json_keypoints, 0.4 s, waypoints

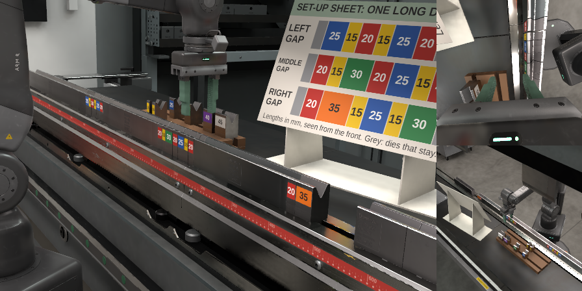R 398 -252 114, 0 -1 -100, -90 44 0, 55. Base. Camera -598 -863 339, 84 47 -25, 50 -87 3
{"arm": {"points": [398.0, -251.7, 233.5, 431.8, -268.8, 113.6, 364.5, -235.9, 113.4]}, "base": [0.0, 0.0, 0.000]}

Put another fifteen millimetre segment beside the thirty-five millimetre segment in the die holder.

{"arm": {"points": [480.8, -132.0, 233.0, 515.0, -148.3, 113.2, 447.7, -115.4, 112.9]}}
